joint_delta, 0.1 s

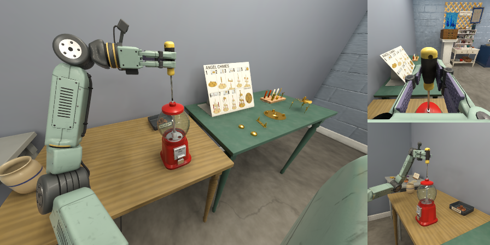R joints -23 84 30 92 56 73 19, 638 -258 474, -19 -98 -9, -98 19 0, 31. Torso joints 618. Base. Camera 230 -49 522, 70 -46 -55, -55 -83 0

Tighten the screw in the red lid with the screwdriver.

R550507487410436581576488
